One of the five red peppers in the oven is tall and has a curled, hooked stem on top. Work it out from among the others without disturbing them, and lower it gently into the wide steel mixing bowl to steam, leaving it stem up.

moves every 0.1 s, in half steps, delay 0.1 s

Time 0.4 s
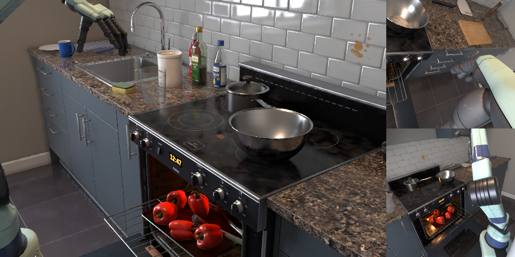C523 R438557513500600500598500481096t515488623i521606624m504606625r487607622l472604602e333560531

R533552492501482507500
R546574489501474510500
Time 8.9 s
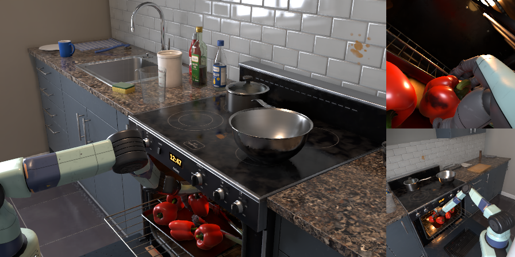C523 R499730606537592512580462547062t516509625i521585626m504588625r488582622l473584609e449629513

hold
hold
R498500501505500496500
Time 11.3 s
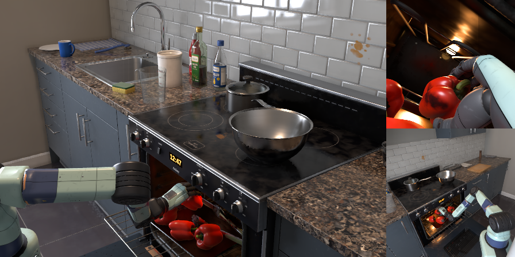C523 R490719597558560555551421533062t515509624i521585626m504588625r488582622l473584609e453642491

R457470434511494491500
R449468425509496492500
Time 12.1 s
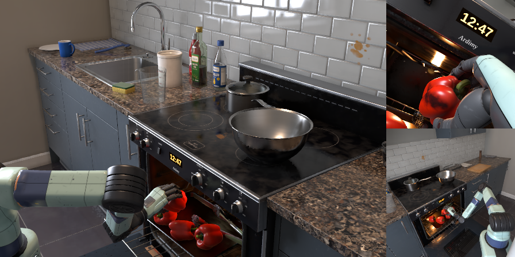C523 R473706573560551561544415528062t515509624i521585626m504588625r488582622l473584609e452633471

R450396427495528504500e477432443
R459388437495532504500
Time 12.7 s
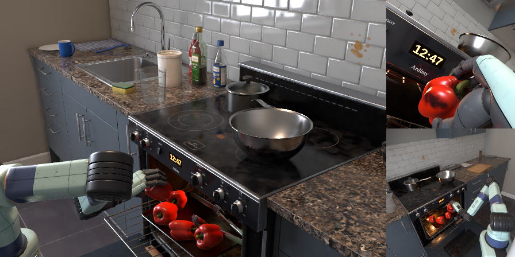C523 R463683557570554546552417519062t516509625i521585626m504588626r488582622l473584609e447617459

R517372480497538505500e472432489
R531372489495536507500e470434486
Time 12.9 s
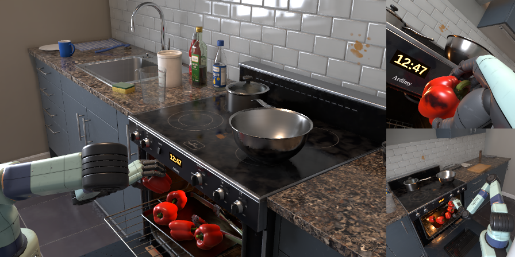C523 R463673554574556537555418514062t516509625i521585626m504588626r488582622l473584609e445611459

R540372494495532507500t500517498i499491499e465432488
R552372500495528507500e463434485
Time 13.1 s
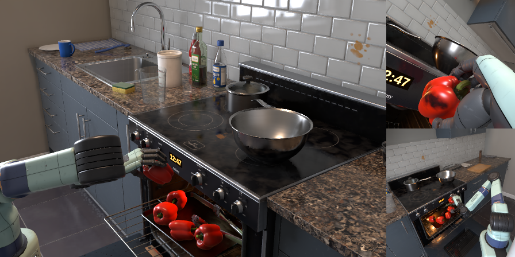C523 R465660552577558526558419508062t516509625i521585626m504588626r488582622l473584609e442605457

R561374500495524507500e460438479
R571376502497518508500e458444473
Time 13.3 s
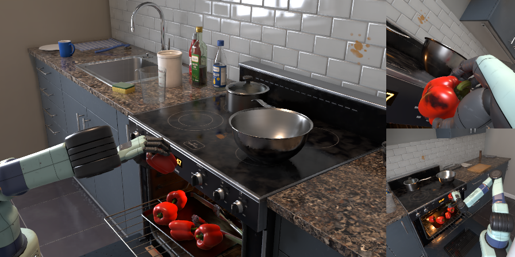C523 R469650551578560519561420504062t516509625i521585625m504587626r488582622l473584609e439600456

R578380501495512510500e458452467
R585382500495504510500e456460461
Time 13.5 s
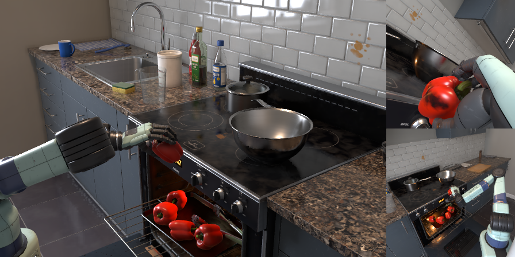C523 R473643551577562514562422502062t516509624i521585625m504587626r488582622l473584609e436595454

R591386501495498512500e460468460
R595392500495492512500e465478459
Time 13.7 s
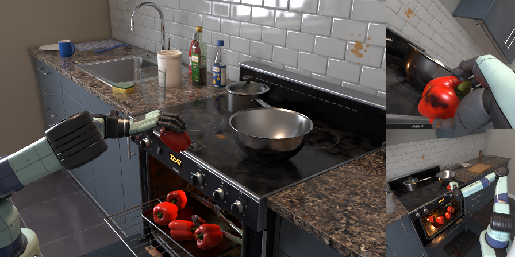C523 R481631551575565510565424501062t516509624i521585625m504587626r488582622l473584609e433591451

R601398500495486515500t499517498m501495499e473486465
R606406501492482515500e481494472
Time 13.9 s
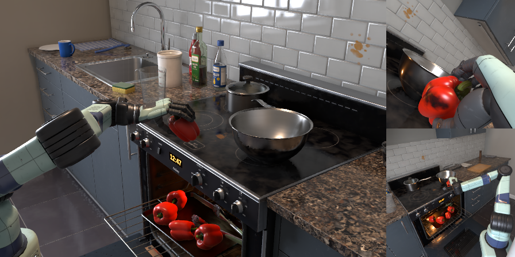C523 R487624551573567510567426502062t516509624i521585625m504587626r488582622l473584609e430589448

R613412500492480515500e490500482
R619426500490478516500e503506497
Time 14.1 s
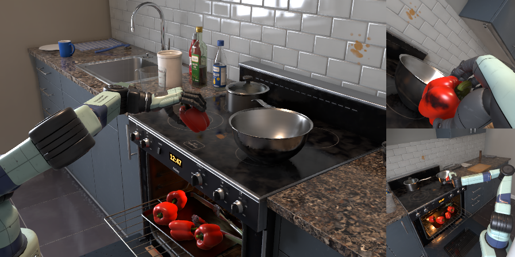C523 R497614551569572512571430507062t515509624i521585625m504588625r488582622l473584609e428588446

R625440501490478516500e515510511
R626462505489480518500e528518526
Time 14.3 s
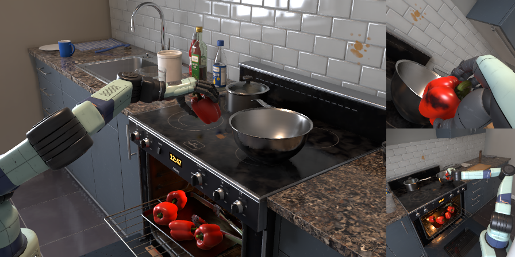C523 R506608551565575514574434513062t515509624i521585625m505588625r488582622l473584609e427588445

R623482507490482516500e536524538
R609504509491486513500e539528543
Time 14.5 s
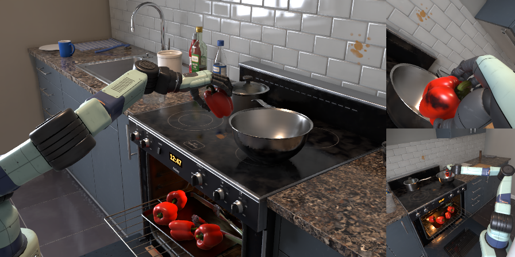C523 R516604552560579515576438520062t515509624i521585625m505588625r488582622l473584609e429589447

R592518508492488512500e537530540
R569526506492492509500e532528533
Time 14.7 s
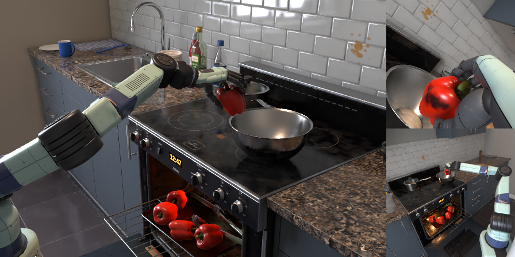C523 R525603552555582516578443525062t515509624i521585625m505588625r488582622l473584609e432591450

R549524505
R528518505497498503500
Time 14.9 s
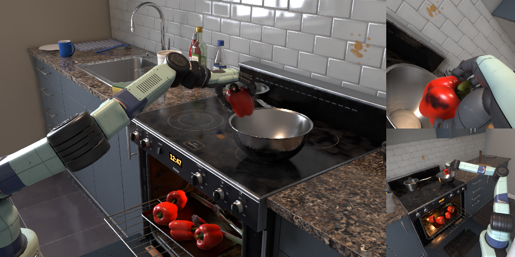C523 R531605553552584515579446528062t515509624i521585625m505588625r488582622l473584609e435594453

hold
hold
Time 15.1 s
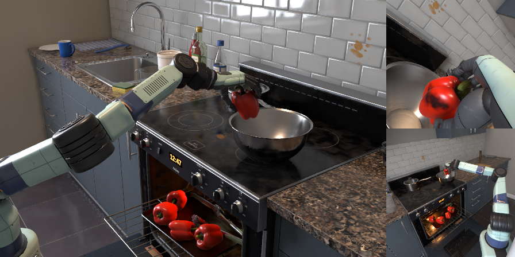C523 R534607553551585515580447530062t515509624i521585625m505588625r488582622l473584609e437595455

hold
hold
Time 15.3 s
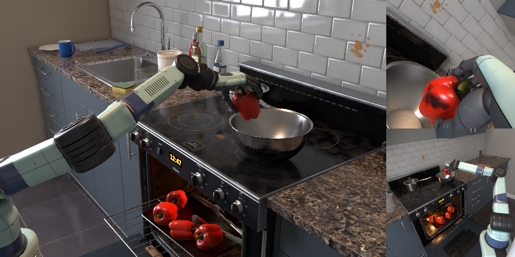C523 R535607553551585515579447530062t515509624i521585625m505588625r488582622l473584609e437595455

R508506501498500501500t502517499
R518516503498500504500
R533534508497502505500
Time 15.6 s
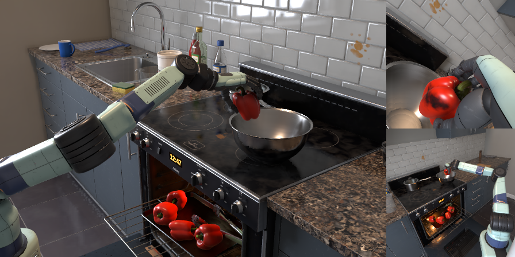C523 R535607553551585515579447530062t515509624i521585625m505588625r488582622l473584609e437596455

R546550510495502510500
R558572516494502511500
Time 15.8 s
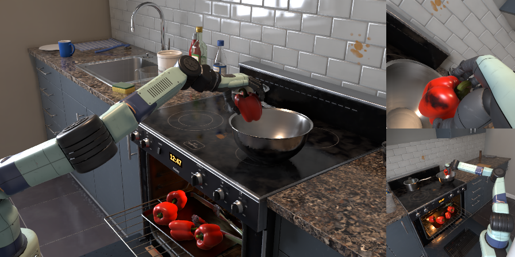C523 R536609554550585514580448530062t516509624i521585625m505588625r488582622l473584609e438597457

R567584516493502514500e539550554
R567592516493502514500e540556558
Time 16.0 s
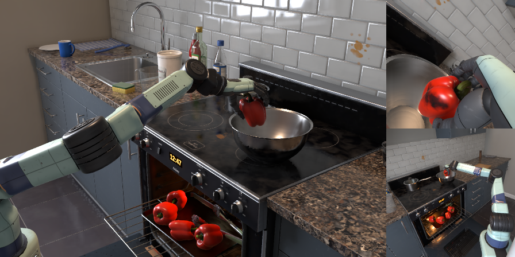C523 R541614555547587512582452530062t516509624i521585625m505588625r488582622l473584609e440599460

R561586516493502514500
R553576512494502511500
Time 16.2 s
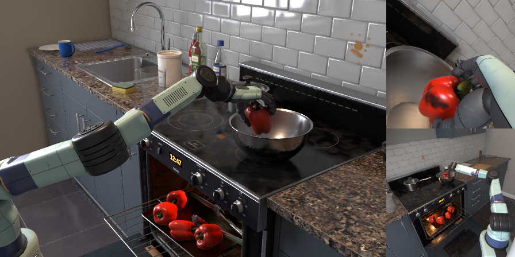C523 R546620556544589511584455531062t516509624i521585625m505588625r488582622l473584609e444603465

R543562510495502510500
R533552508495502507500
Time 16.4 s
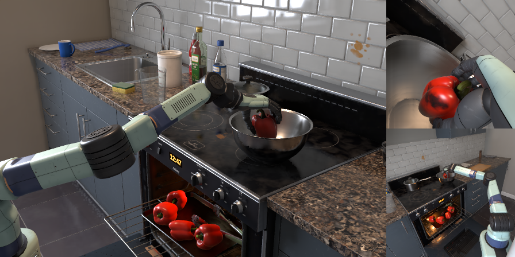C523 R551629557540591508586460531062t516509624i521585625m505588625r488582622l473584609e446607469

R524542506
R514536504
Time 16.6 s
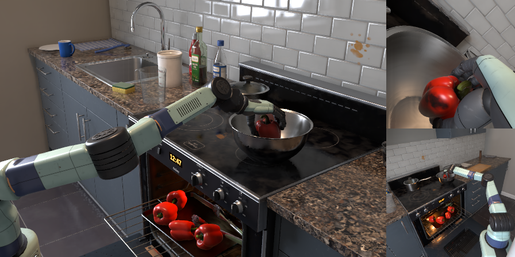C523 R555634558538592507587462531062t516509624i521585625m505588625r488582622l473584609e448610472

R506528500
R502524499t500517499i500491500m500495500
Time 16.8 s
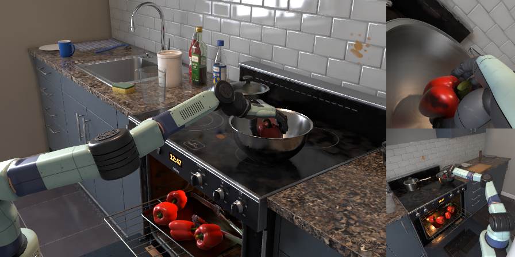C523 R556637558537593506587463531062t516509625i521585625m505588625r488582622l473584609e448611474

R500518500
R500512500
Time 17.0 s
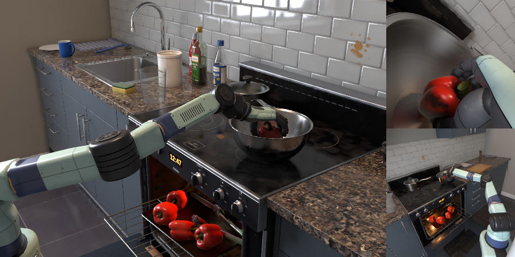C523 R556639558537593506587463531062t516509625i521585625m504588625r488582622l473584609e449612474

hold
hold
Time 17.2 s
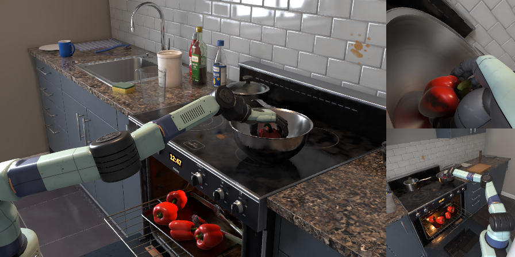C523 R556640558537593506587463531062t516510625i521585625m504588626r488582622l473584609e449613474

hold
Rt500512499i500493500m500495500
Rt500504500i500497500m500498500
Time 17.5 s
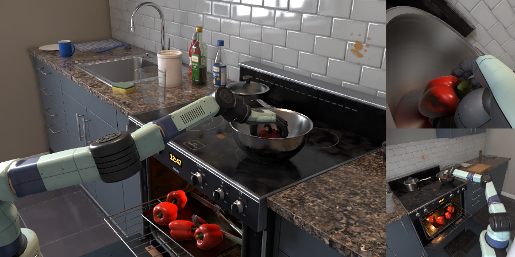C523 R556641558537593506587463531062t516510625i521585625m504588626r488582622l473584609e449613473

Rt500499500i500501500m500501500r500501500l500501500
Rt500497500i500503500m500503500r500504500l500503500
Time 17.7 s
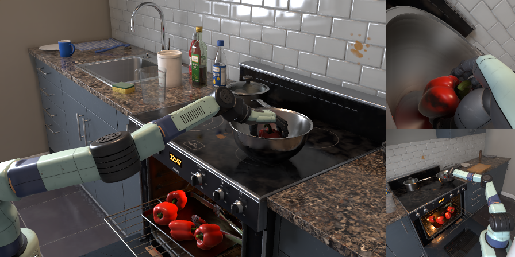C523 R556641558537593506587463531063t516509625i521586625m504589626r488582622l473584609e449613473

Rt500496500i500505500m500506500r500506500l500506500
Rt500483499i500516500m500516500r500519500l500516495
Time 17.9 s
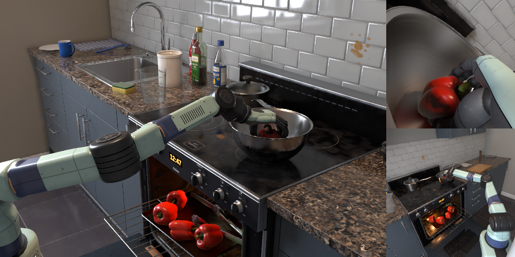C523 R556641558537593506587463531067t516507625i521587625m504590626r488583622l473585609e449613473

Rt500481498i500517499r500517500l500516494
Rt500487498
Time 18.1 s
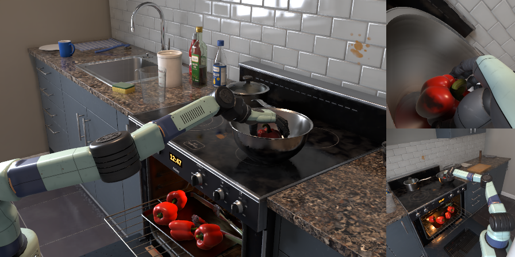C523 R556640558537593506587463531080t516501625i521595626m504597626r488591622l472593608e449613473

Ri500503499m500502499r500507500
Rt499500500r500504500
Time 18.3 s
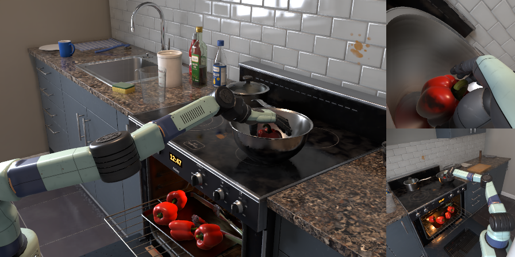C523 R556640558537593506587463531096t516489623i521605625m504605626r488602622l473602604e449613473

Rl499502499
hold
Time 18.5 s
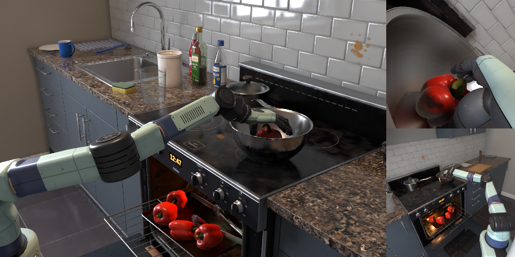C523 R556641558537593506587463531096t515488623i521605624m504605625r488606622l473602604e449613473

hold
hold
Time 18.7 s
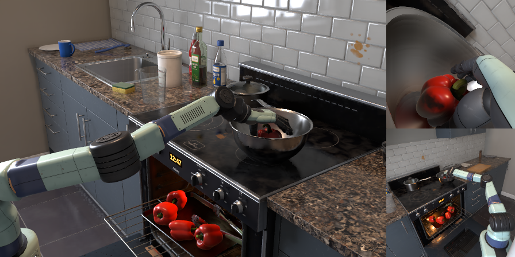C523 R556641558537593506587463531096t515489623i521605624m504605625r488606622l472603603e449613473

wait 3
R496490498
R493480498
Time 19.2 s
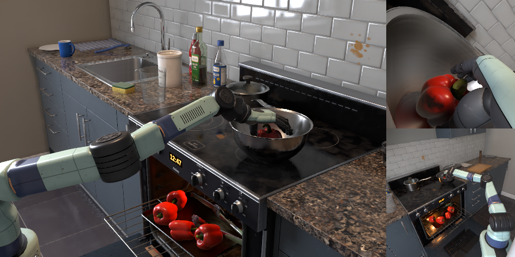C523 R556641558537593506587463531096t515489623i521605624m504605625r488606622l472604603e449613473

R486462496e495486491
R482450494502500499500
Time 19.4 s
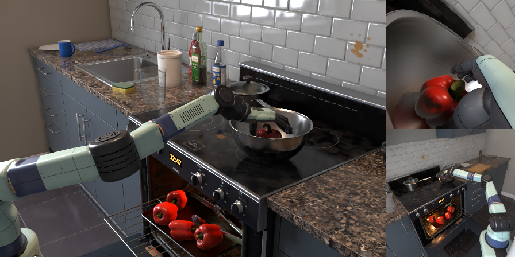C523 R556639558537593506587463531096t515489623i521605624m504605625r488606622l472604603e449612473

R475434490502500496500
R470420486
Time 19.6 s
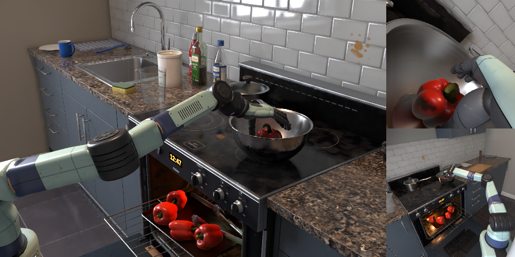C523 R554635557538592506587462531096t515489623i521605624m504605625r488606622l472604603e448611472

R457404484502500493500
R447394482502500493500e470446462
